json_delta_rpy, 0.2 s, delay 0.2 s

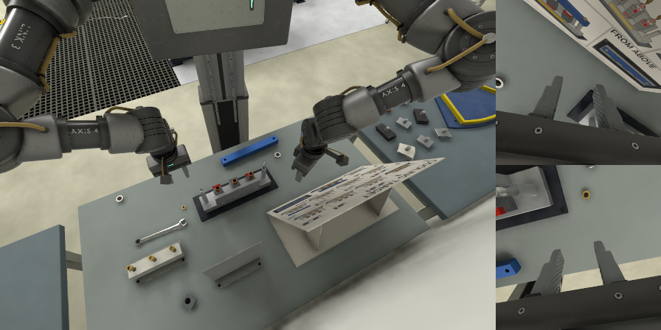R 302 -199 111, 0 0 -100, 24 -97 0, 42. L 370 201 111, 0 0 -100, 62 -78 0, 42. Base. Camera 693 -39 741, -52 9 -85, 19 98 -1

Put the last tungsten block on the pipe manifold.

{"base": {"forward": -0.5, "left": 0.0, "turn_left": 3.7}}
